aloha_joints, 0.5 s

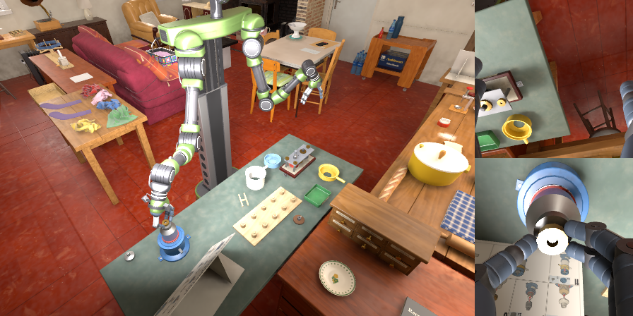R joints 51 31 82 -10 -74 -166, 458 -717 979, 0 0 -100, -41 91 0, 25, tips 0 -24 145, 12 18 146, -12 18 146. L joints 35 9 133 -23 -106 -158, 385 479 1068, 0 0 -100, 34 94 0, 126, tips 0 75 145, 12 -74 147, -12 -74 147. Torso joints 666. Base. Camera 1136 -902 1875, -56 51 -66, 69 72 -3
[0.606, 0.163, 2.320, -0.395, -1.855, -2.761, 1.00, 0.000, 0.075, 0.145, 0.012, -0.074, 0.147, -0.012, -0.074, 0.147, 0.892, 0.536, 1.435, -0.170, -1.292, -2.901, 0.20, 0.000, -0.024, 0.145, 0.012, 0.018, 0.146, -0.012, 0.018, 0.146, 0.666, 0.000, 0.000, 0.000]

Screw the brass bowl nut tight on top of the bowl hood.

[0.607, 0.162, 2.320, -0.394, -1.855, -2.762, 1.00, 0.000, 0.075, 0.145, 0.012, -0.074, 0.147, -0.012, -0.074, 0.147, 0.812, 0.675, 1.195, -0.676, -1.654, -1.938, 0.04, 0.000, -0.009, 0.140, 0.012, 0.006, 0.142, -0.012, 0.007, 0.143, 0.666, 0.000, 0.000, 0.000]
